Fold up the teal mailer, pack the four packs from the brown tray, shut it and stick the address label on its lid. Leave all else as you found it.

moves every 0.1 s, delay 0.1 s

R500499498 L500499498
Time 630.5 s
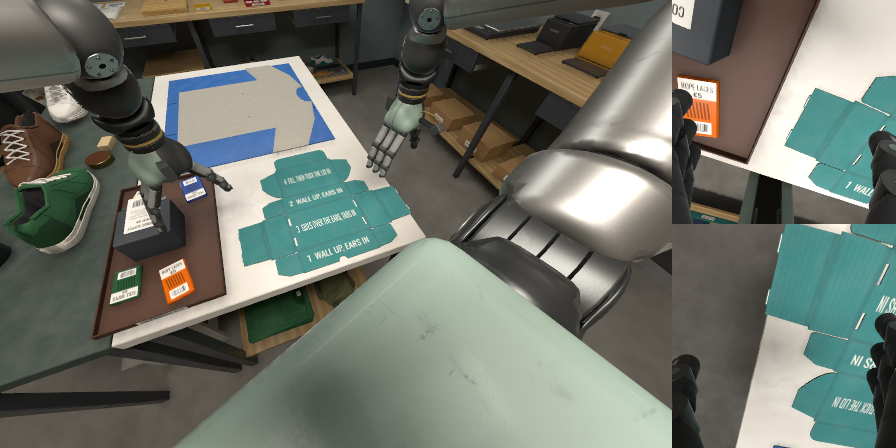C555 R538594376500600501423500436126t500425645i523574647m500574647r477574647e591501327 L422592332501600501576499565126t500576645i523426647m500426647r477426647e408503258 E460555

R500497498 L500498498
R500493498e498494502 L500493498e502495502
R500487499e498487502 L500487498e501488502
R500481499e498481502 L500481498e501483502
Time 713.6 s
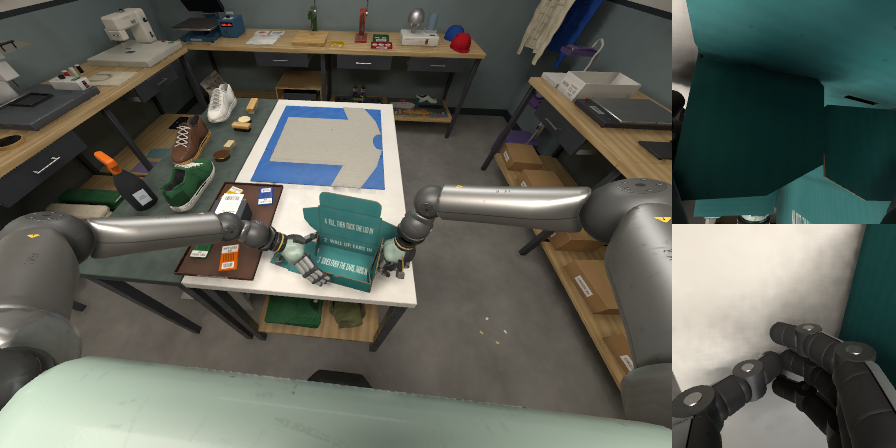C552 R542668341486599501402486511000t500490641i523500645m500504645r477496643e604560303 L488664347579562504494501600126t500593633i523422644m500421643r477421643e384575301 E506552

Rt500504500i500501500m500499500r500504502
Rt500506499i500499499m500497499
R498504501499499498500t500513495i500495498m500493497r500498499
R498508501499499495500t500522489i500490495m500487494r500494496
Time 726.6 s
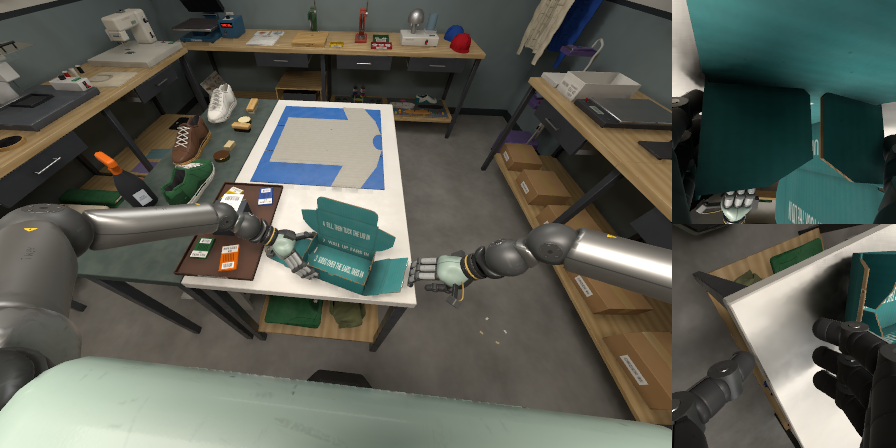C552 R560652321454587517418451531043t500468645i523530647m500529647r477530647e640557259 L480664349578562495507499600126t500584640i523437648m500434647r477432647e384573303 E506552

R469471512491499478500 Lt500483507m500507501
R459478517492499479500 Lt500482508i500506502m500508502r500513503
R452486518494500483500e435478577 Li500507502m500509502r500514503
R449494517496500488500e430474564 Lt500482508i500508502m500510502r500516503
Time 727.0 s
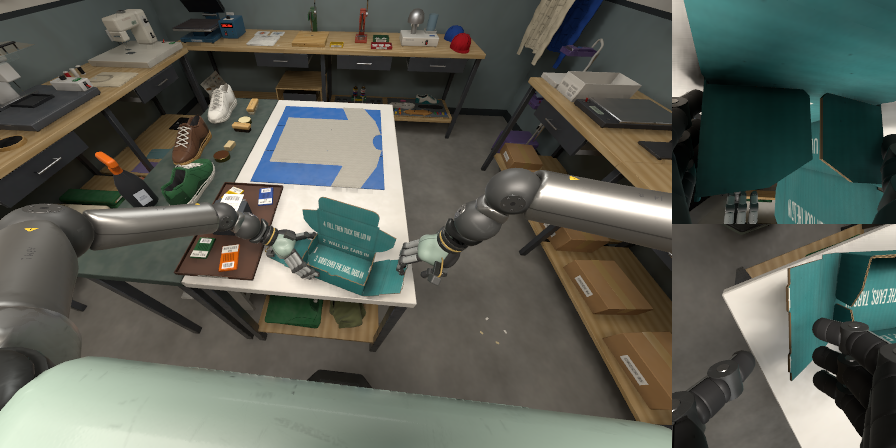C552 R550637325480598506408479534043t500468645i523530647m500529647r477530647e626549285 L480664349578562495507499600126t500583641i523437648m500434647r477432647e384573303 E506552

R449498517498500492500e434478549 Lt500478507r500507501
R450500517499500495500e436481537 Li500501500
R454500516499499496500e441488528 Lt500491502i500498499m500499500r500496499
R472500509e465496515 Lt500499500i500497499m500497500r500496499
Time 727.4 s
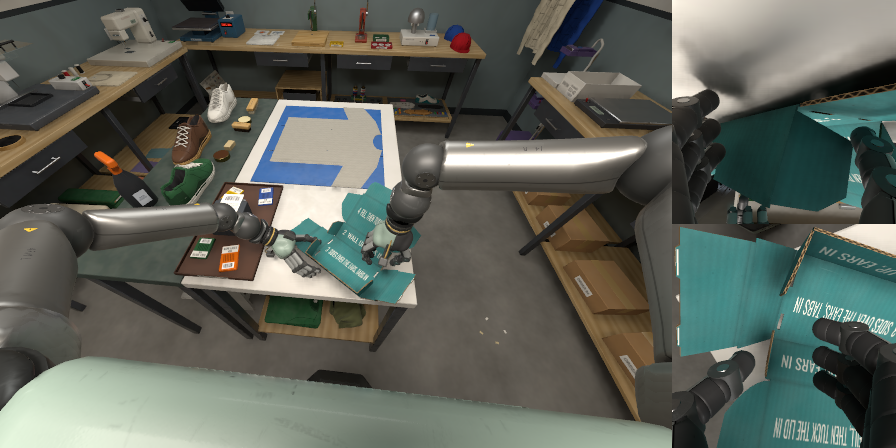C552 R529636333494600502407494535043t500468645i523530647m500529647r477530647e597539307 L480664348578562495507500600099t500560650i523444650m500444649r477445650e385572302 E506552

R490499502500500500500 Lt500515494i500489497m500489498r500488497
Lt500512495
Lt500509495
R502499499
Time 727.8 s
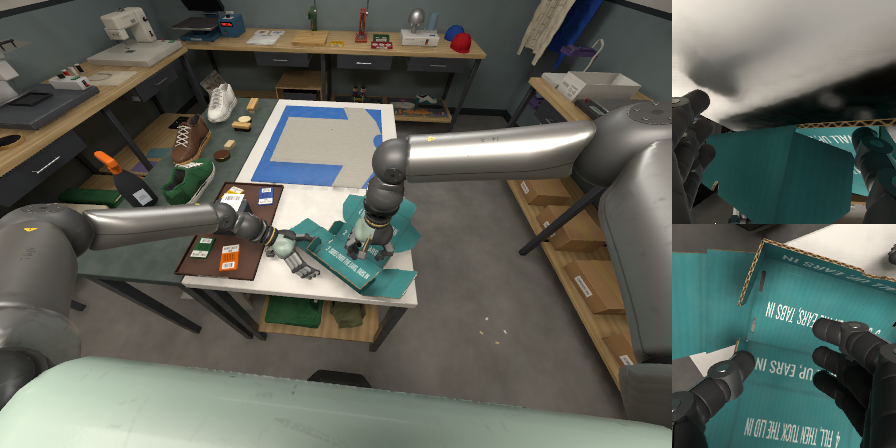C552 R521636335496600501406496535043t500469645i523530647m500529647r477530647e588538311 L480664348578562495507500600113t500566648i523436647m500436648r477436647e385572302 E506552

hold
L500499499
R501499498
R514499493501500501500
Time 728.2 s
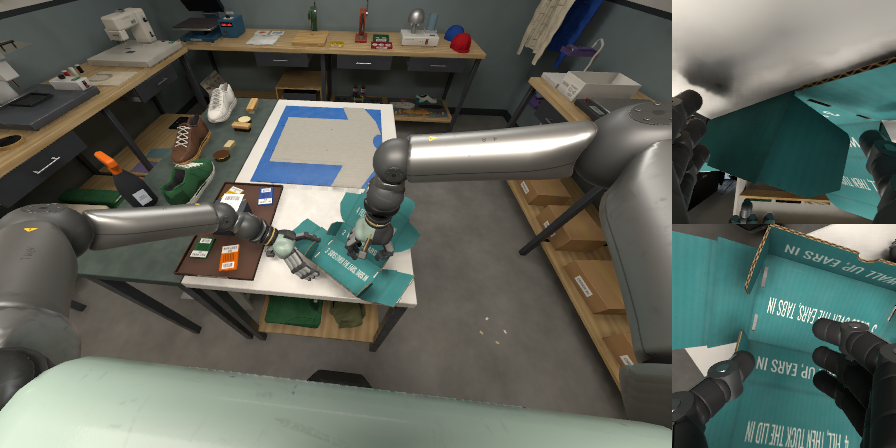C552 R521636336496600501406495535043t500469645i523530647m500529647r477530647e588538311 L480664348578562495507500600118t500568645i523433646m500433647r477433646e385572302 E506552

R528498489502500502500
R511499496501500501500
R476500509499500498500
R453505517498500496500
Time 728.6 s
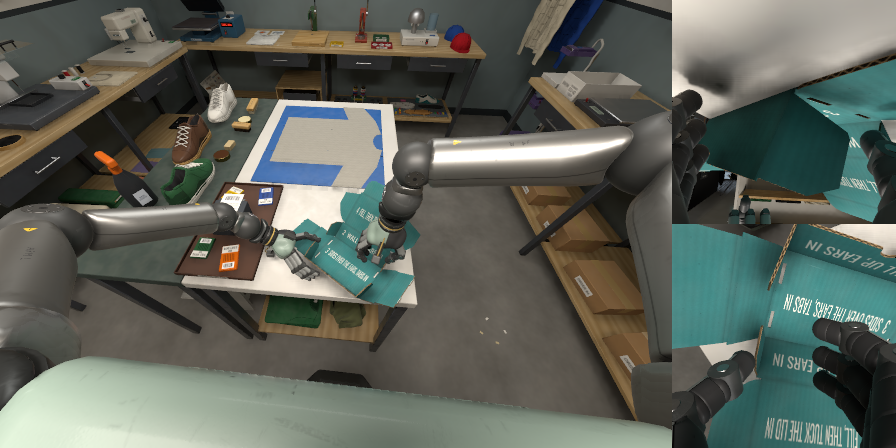C552 R527636334494600503407493535043t500469645i523530647m500529647r477530647e595538308 L480663348578562495507500600118t500569645i523433646m500433647r477433646e384572303 E506552

R450512518498500495500e440505518
R467528510
R488542503
R502547499
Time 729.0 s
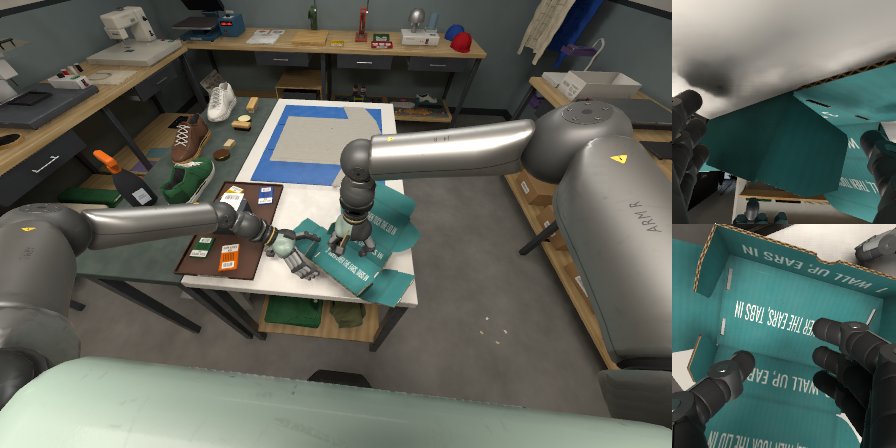C552 R510641340500600499406500535043t500469645i523530647m500529647r477530647e573541315 L481663348579562494507500600118t500569645i523433646m500433647r477433646e385572302 E506552

R504546498
R501538498
R499532498501500500500e490519500
R500522499
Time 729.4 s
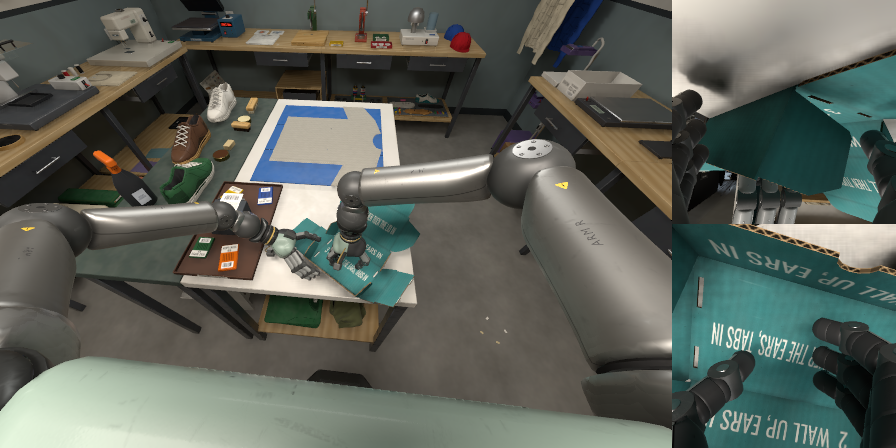C552 R509661340500600499406500535043t500469645i523530647m500529647r477530647e568554316 L480662348578562495507500600118t500569645i523433646m500433647r477433646e384572302 E506552

R501515499
R502508498
R502508498t500501500r500501500
hold
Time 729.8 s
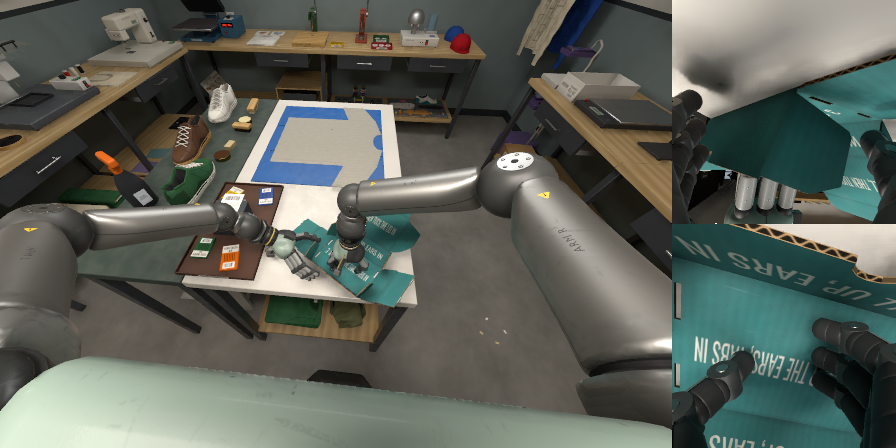C552 R509667341500600501406500535043t500468645i523529646m500529646r477529646e568558316 L480663348578562495507500600118t500569645i523433646m500433647r477433646e385573303 E506552

hold
L497498503497501502500
Ri500500501m500502501 L494495505493502505500
L492494507490502506500
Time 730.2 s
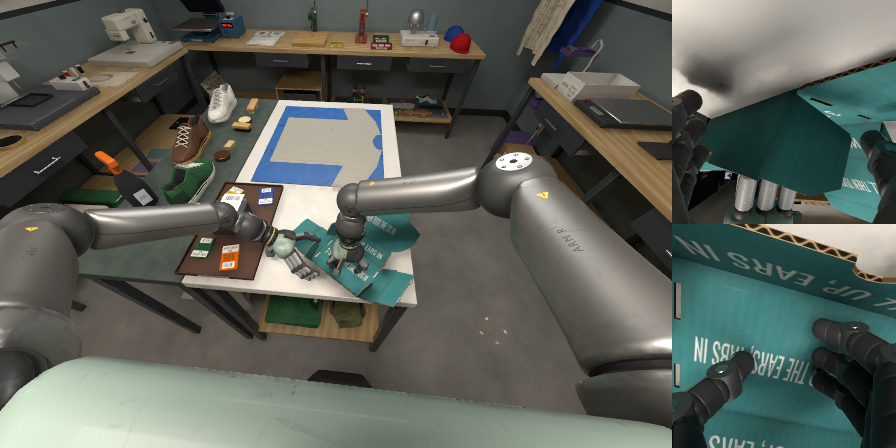C552 R509667341500600501406500535043t500468645i523529646m500529646r477529646e567558316 L480663349578563493508502600118t500569645i523433646m500433647r477433646e386572304 E506552

Rt500502500r500502501 L490494508488503507500
L489494509487503508500
L489496508488503508500
R502506498m500503501 L493503505492502506500
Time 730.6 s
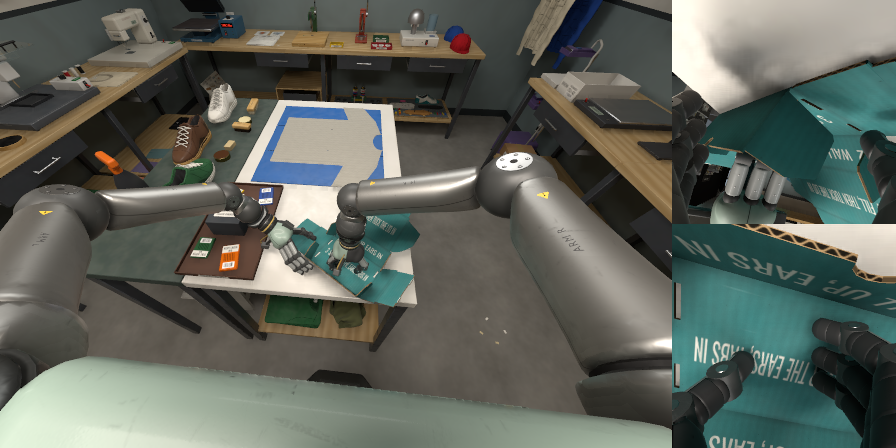C552 R509667341500600500406499535043t500468645i523529646m500529646r477529646e567558316 L475661352571567479510519598118t500569645i523433646m500433647r477433646e392568311 E506552

R502505498 L498509502496501503500
R502504498t500502501 L500510500
R502502498i500500501r500502501 L500508499
Ri500500501 L500508498
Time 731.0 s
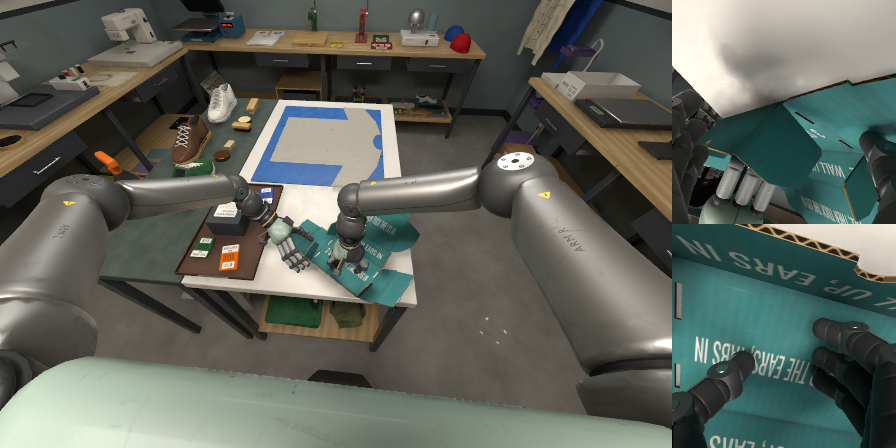C552 R509667341499600501406499535043t500469645i523530647m500529647r477529647e567558316 L473663353567569473511527596117t500568645i523433646m500433647r477433646e398567314 E506552

hold
Lt500503499
Ri500499500 Lt500504499
Lt500505499
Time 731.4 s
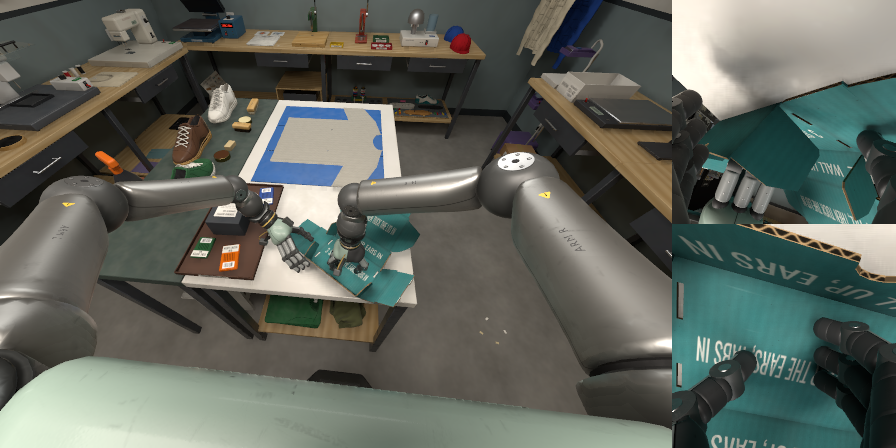C552 R509667341500600501406499535043t500470645i523530647m500530647r477530647e567558316 L473664354568569474511525596116t500566645i523433646m500433647r477433646e397568314 E506552

R503503499500499500500m500501500 L500506494t500506499
R505503499500498500500 L500506491
R507503499500497500500i500498500r500500499 L499506488t500506499
R509503499500496500500t500499500m500499500r500499500 L499506487
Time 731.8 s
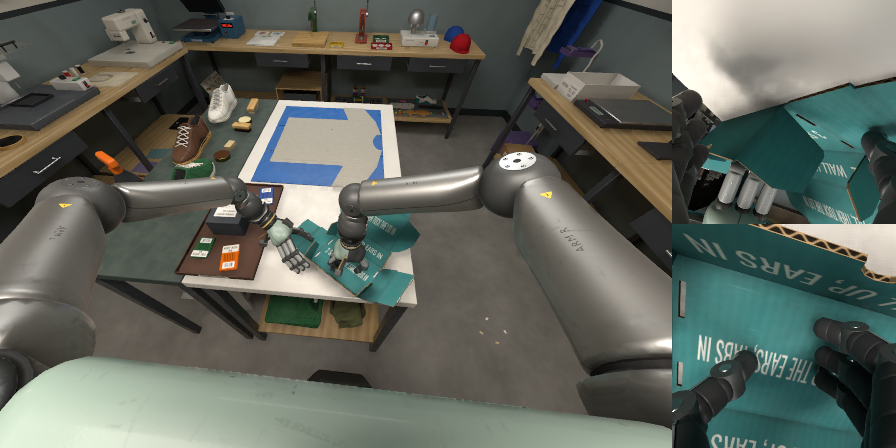C552 R509667341499600501406499534043t500471645i523530647m500531647r477531647e568558316 L473664353568569475511524596120t500571644i523433646m500433647r477433646e396568313 E506552

R511503499500495499500t500498500 L499506485t500501500
R512503499500495499500t500496500m500498500r500499500 L499506483t500498501
R513503499500495499500t500496500 L499505481t500493502
R514503499500495499500t500496500i500497499m500497499 L500505479t500490503
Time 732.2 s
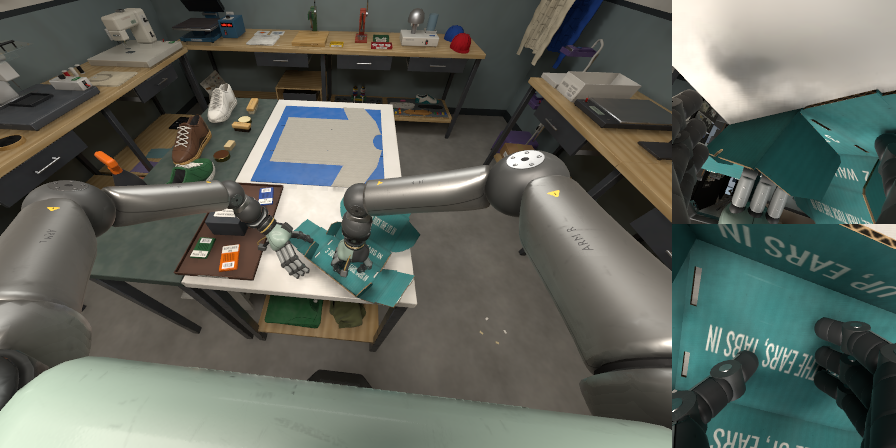C552 R512667341499600501404499527043t500471645i523531647m500531647r477530647e570557316 L473664348568569475511524596126t500580642i523433646m500433647r477433646e393568311 E506552

R514503499499495499500i500496499 L501505479t500487504
R513502499499495499500t500497500 L502505478t500486504
R513502499500495499500i500499500 L503505479t500485505
R512502499500495499500i500501500m500500501r500496500 L504505479t500485505
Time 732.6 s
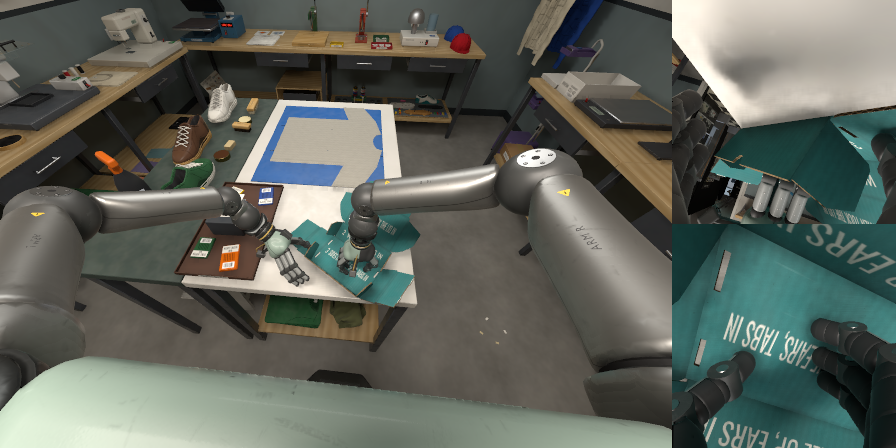C552 R516667341499600500402499520042t500469644i523528646m500529646r477533647e574556315 L474664342567570475511524597125t500576642i523433646m500433647r477433646e389568308 E506552

R512502500500495499500t500499500r500499500 L505505479t500485505
R512502500499496499500t500503500i500499500m500499500r500497500 L505505479t500485504
R511502500499496499500t500507499i500497500m500496499r500496499 L505505480t500486504
R510502499500496499500t500509498i500496499m500494499r500496499 L504506482t500487503
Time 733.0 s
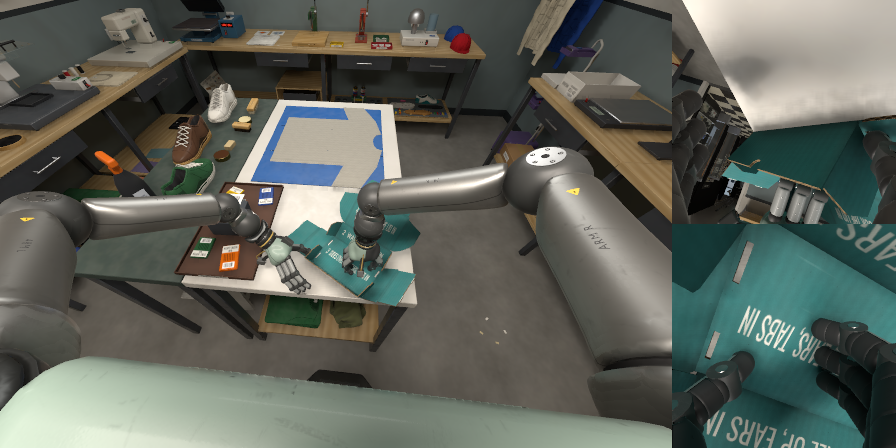C552 R520667342499600500401499513044t500469644i523528646m500531647r477532647e576555315 L475664336568570475511524597120t500570645i523433646m500433647r477433646e386568305 E506552

R509502499500497499500t500507499 L504506483t500488503
R507502499t500503500i500499500m500499500r500497500 L504506485
R505502499500499499500t500494502i500504501m500503501r500500501 L503506488t500490502
R504501499i500504501m500504501r500500501e496497501 Lt500491502
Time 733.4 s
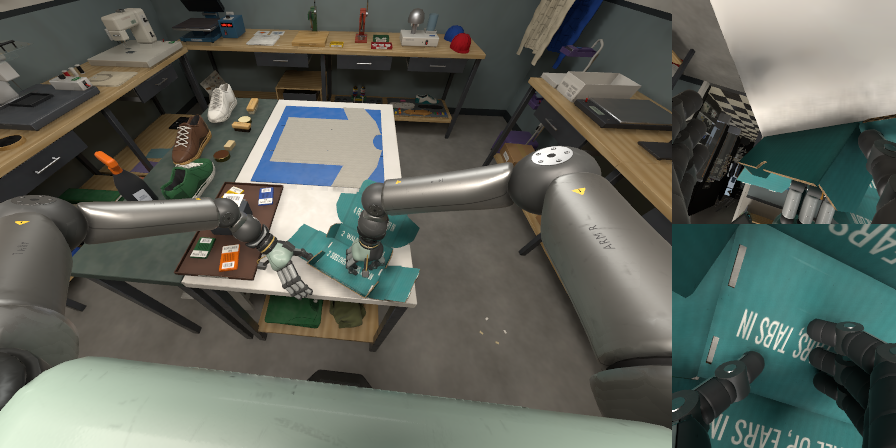C552 R522667342499600501400499509033t500476643i523526646m500527646r477530646e578554315 L477664332568570476510524597117t500567645i523433646m500433647r477433646e384569304 E506552

Rt500492501i500504501r500500501e496498501
R502502499499500500500t500492501i500504501m500504501 Lt500492502
Rt500493501r500499501
Rt500494501 Lt500493502
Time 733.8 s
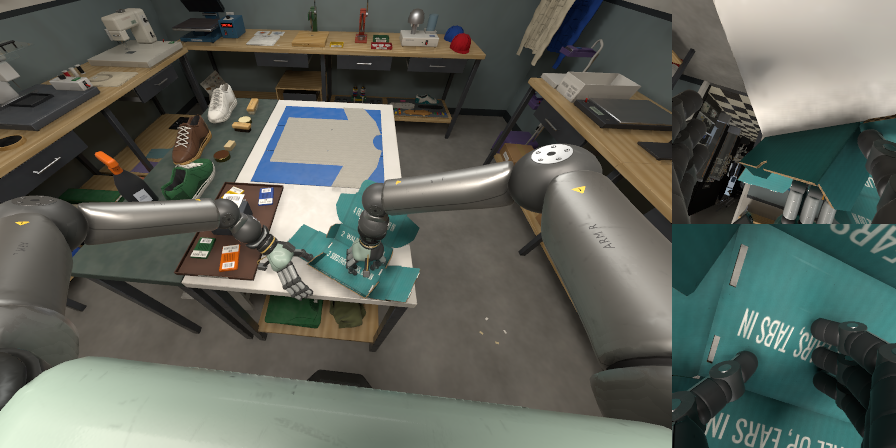C552 R522667342499600500400499508041t500470644i523529646m500529646r477529646e578554315 L477664332568570476510524597116t500567645i523433646m500433647r477433646e385569304 E506552

R503502499i500503501m500503501
R503499501 Lt500494502
R503496504t500496501
R503496510t500500501i500501500 Lt500494502
R503498514t500503500i500499500m500499500
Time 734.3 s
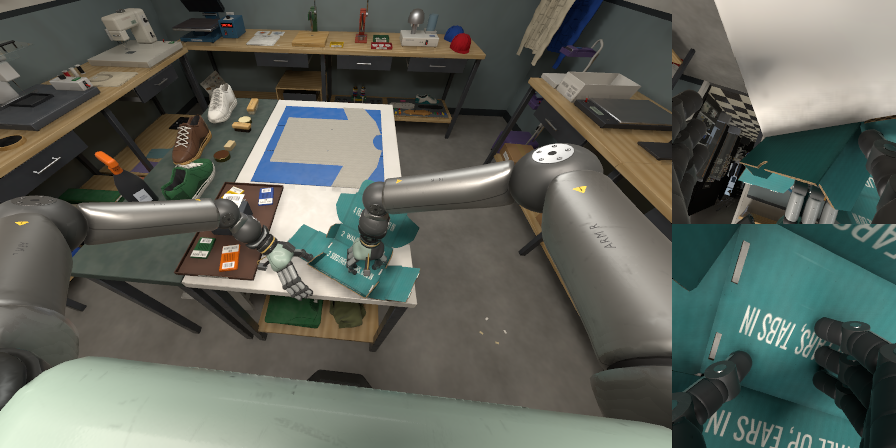C552 R523667343499600500400499508048t500466645i523531647m500531647r477529647e577553315 L477664331568570476510524597117t500568645i523433646m500433647r477433646e384569304 E506552

R503499517500501499500i500498499m500498499r500500499 Lt500495501
R502500519
R501500520 L500506493
R500500520 Lt500496501
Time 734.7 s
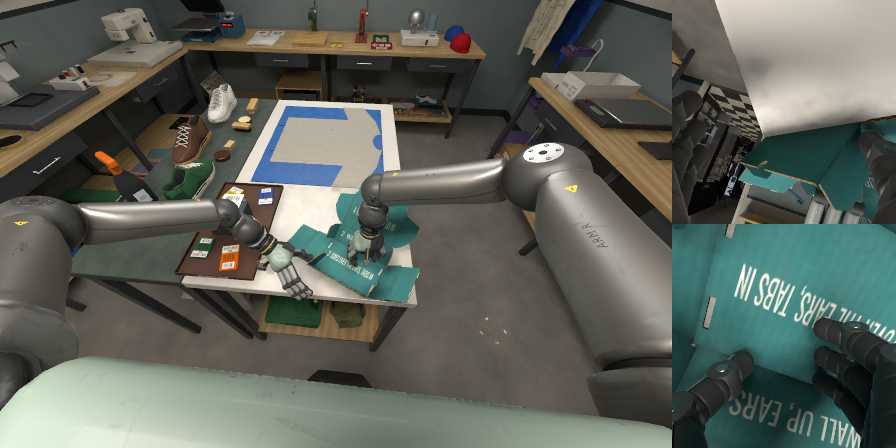C552 R523667350500600500400500509044t500468645i523530647m500530647r477529647e574554315 L477664331568570476510524597117t500568645i523433646m500433647r477433646e384569303 E506552

R498500520
R496500521 Lt500498501
R494500519
R493500518 Lt500499501
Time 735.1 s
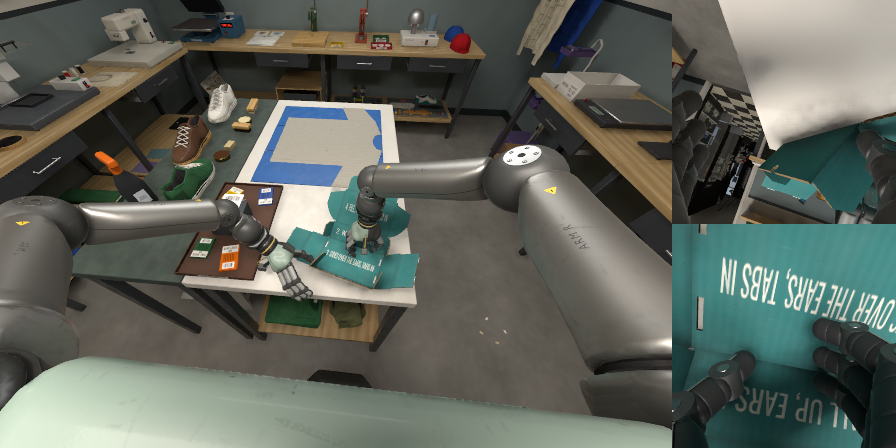C552 R522667359500600500400500509043t500469645i523529646m500529646r477530646e568555316 L477664331568569475511524596116t500566645i523433646m500433647r477433646e384569304 E506552

R493500516
R494500513 Lt500500501
R496500510r500498501 Lt500501500
R498501508
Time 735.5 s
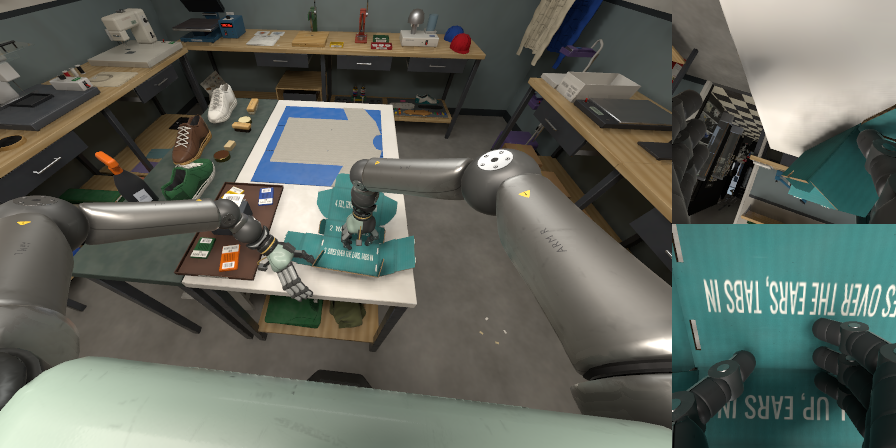C552 R519666366500600499400500508043t500469645i523529646m500529646r477531646e560557317 L477664331568569474512524596116t500567646i523433646m500433647r477433646e385569304 E506552

R499501504
hold
Lt500501499
hold
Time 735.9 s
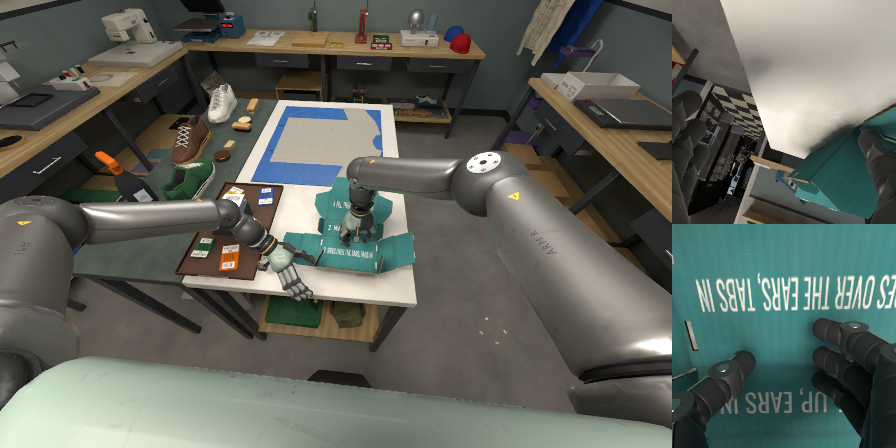C552 R517666368500600500400500508043t500469645i523529646m500529646r477529647e557558317 L477664331568569474512524596117t500568646i523433646m500433647r477433646e385569304 E506552

hold
Lt500502499
Rr500501500 Lt500502500
R500500494
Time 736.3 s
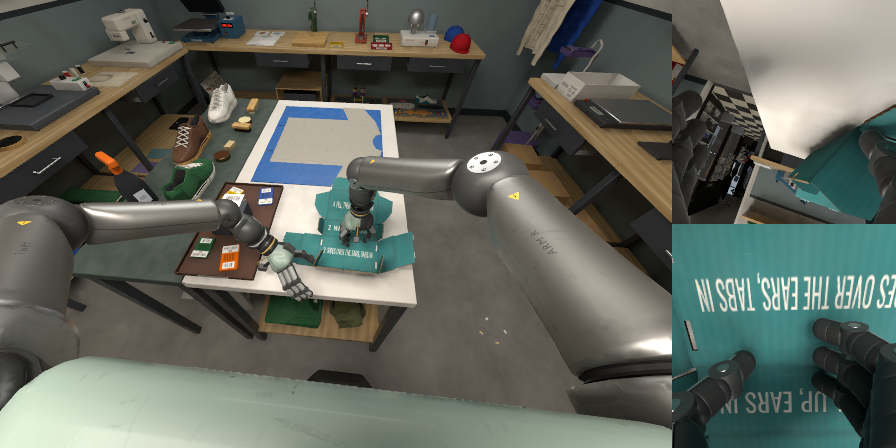C552 R517666368500600500400500508043t500469645i523529646m500529646r477528647e557558317 L477664331568569474512524596118t500568645i523433646m500433647r477433646e385569304 E506552

R498500488500502500500 L499505497
R496499483500503500500e506495501
R496498481500503500500
R496500483500502500500 Lt500503499
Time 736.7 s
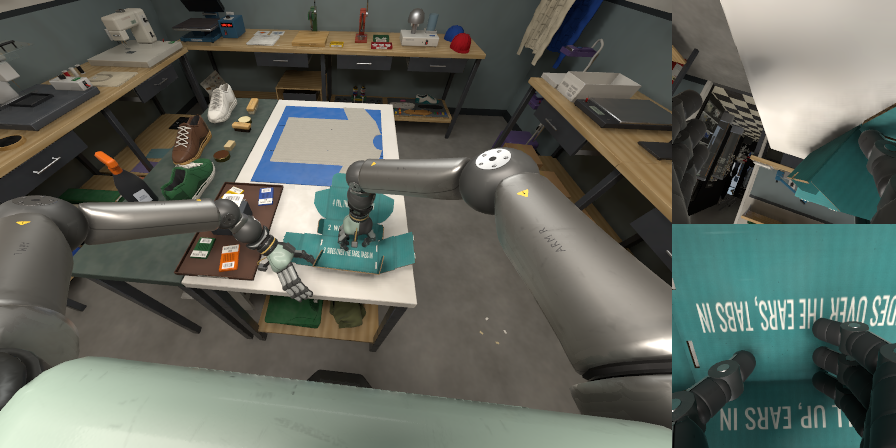C552 R516666363500600500401500511043t500469645i523529646m500529646r477529647e560556316 L477664330568569474512524596117t500568645i523433646m500433647r477433646e384569304 E506552

R497504488
R499508493500501500500
R500509497
Lt500503500
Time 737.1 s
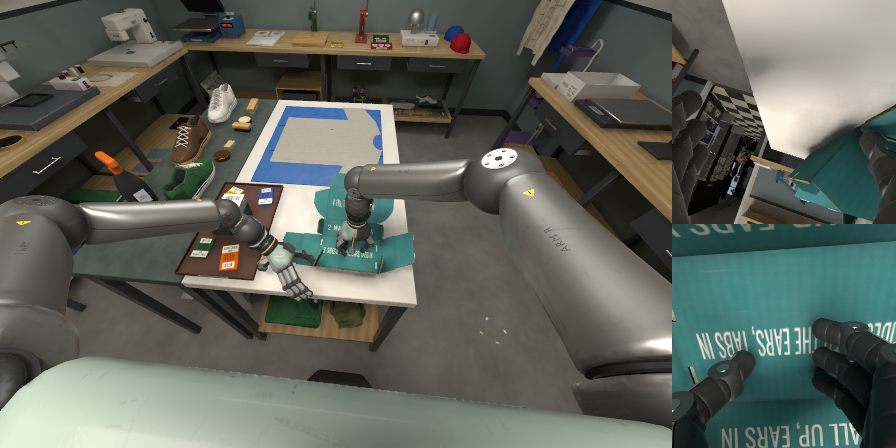C552 R515667359500600501401500513043t500469645i523529646m500529646r477529646e562556317 L477664331568569474512525596118t500569645i523433646m500433647r477433646e385569304 E506552

hold
Ri500501501
Rm500501501r500501501
Rt500501500r500502501 L499505499t500504499i500498500m500498500r500498500
L496498500t500508498i500494500m500494499r500495500
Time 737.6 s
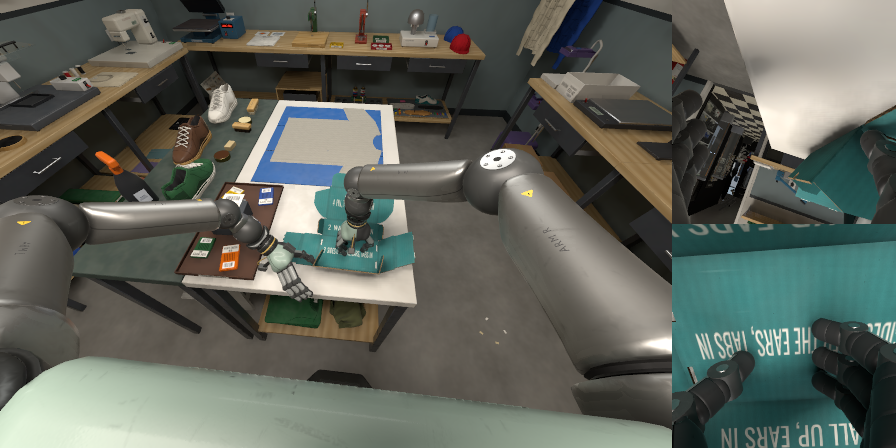C552 R515667360500600501401500513043t500468645i523529646m500529646r477529646e562557317 L477664331568569474512525596119t500569645i523433646m500433647r477433646e385569305 E506552

L491490502t500511497i500492499m500492499r500492499
R501508498 L485482508t500510496i500490497m500490497r500490497
L483477512t500510495i500490495m500490495r500489495
R504508495i500502501m500502501r500503501 L480477514t500510494i500489493m500489493r500489493e495482500
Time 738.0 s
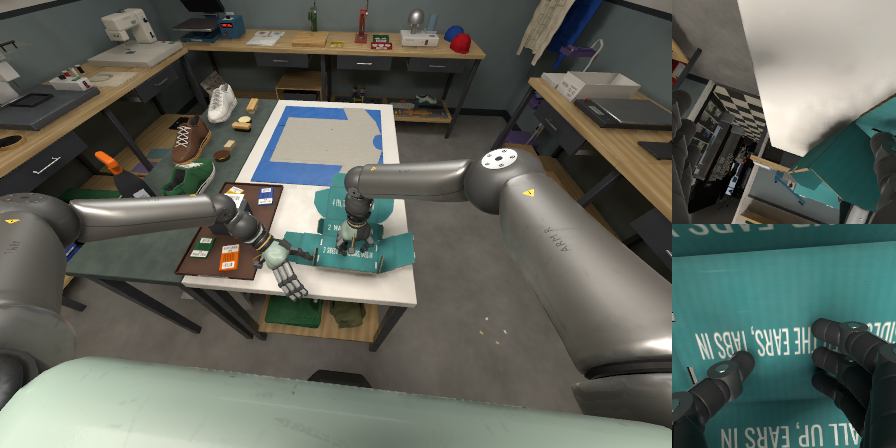C552 R515667359500600501401500513043t500468645i523529646m500529646r477528646e562556317 L473660332567569473511527596126t500578643i523425645m500424646r477425645e383566303 E506552

R506508491 L479477517501500500500t500512492i500488492m500488492r500488492
R509508486t500501500 L488485524506501500500t500513491i500488492m500488492r500488492
R511508482 L500495529511501499500t500513490i500487492m500487492r500487492
R512508481i500501501 L509502529512501499500t500512490i500488492m500487492r500488492
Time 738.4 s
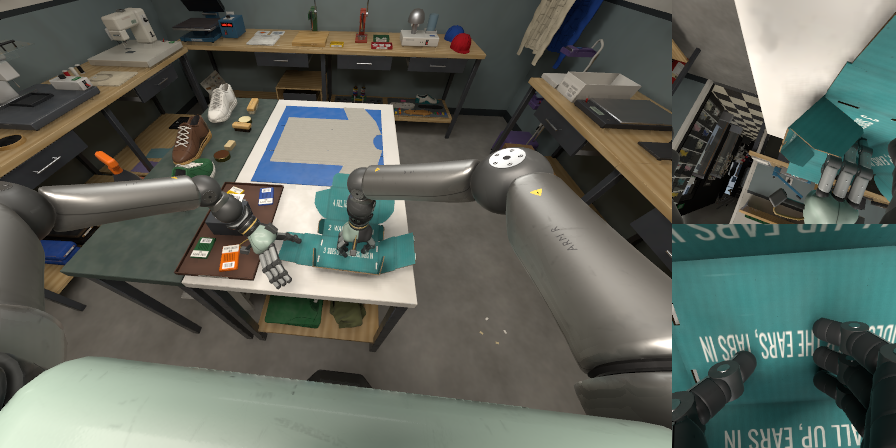C552 R516667357499600501401499513042t500470645i523530646m500530647r477530647e566556316 L465652340567570475511524596126t500589636i523411637m500411637r477411637e381560302 E506552

R513508481 L511504525511501499500m500491494
R512508482 L509504521510500500500
R512508482t500498501 L507503515508500500500i500497498
R510508483i500500501r500499500 L504502508505500500500
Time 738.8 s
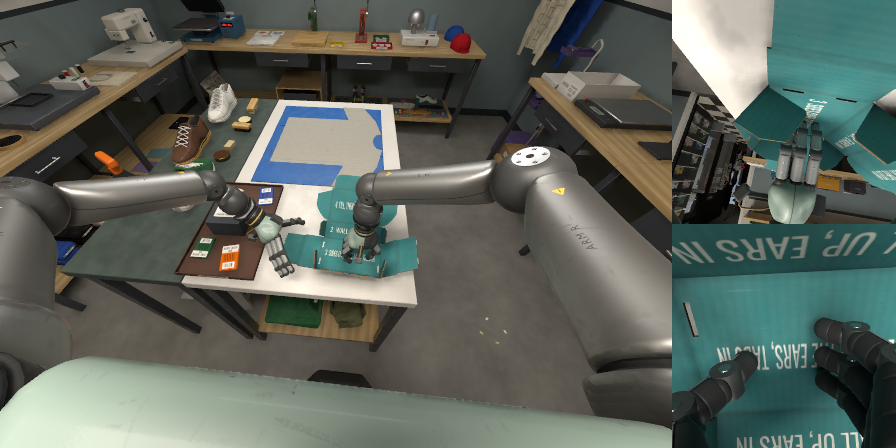C552 R520667351499600501401498513042t500471644i523531647m500531647r477531647e572555315 L469653351568572486513508599126t500600627i523402631m500399630r477401631e384561305 E506552

R509508486t500497501m500499500 Lt500501499
Ri500499501r500498500
R504508494t500497501
Rt500497501m500499500
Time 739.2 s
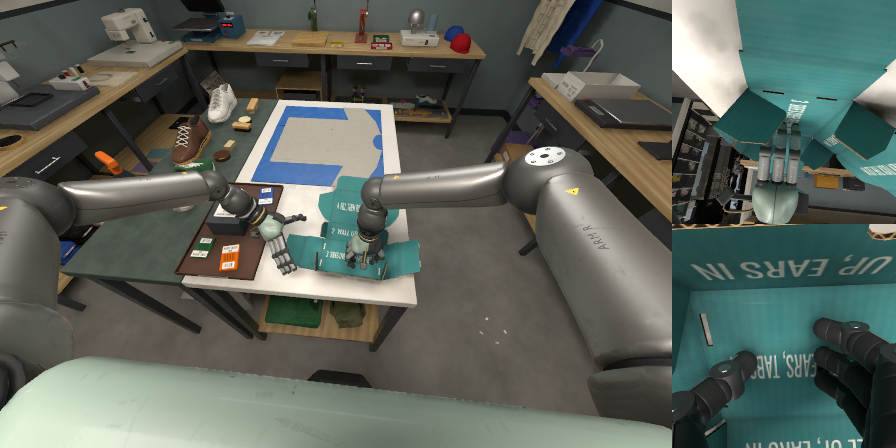C552 R522667347499600501401499513042t500470645i523530647m500530647r477531647e576555315 L469654354568573489513503599126t500601626i523399630m500399629r477401631e384562306 E506552

hold
Rt500496501r500499499 L501500500
L501503503498503499500
L500507507496508499500
